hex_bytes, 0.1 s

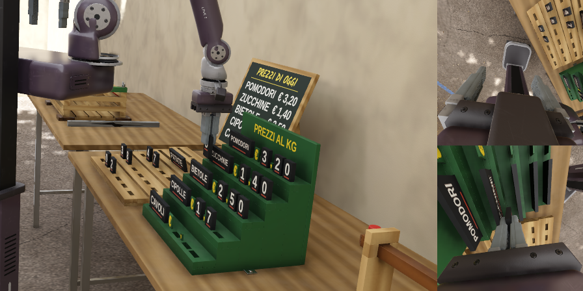R 5 330 1521, 0 100 2, -92 1 -39, 9. L -498 91 1836, 0 100 0, 93 0 -37, 94. Base. Camera 545, 2 22 98, 100 -9 0

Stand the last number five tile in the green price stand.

93782B7E8800800800FFF800800800800800800000800800800
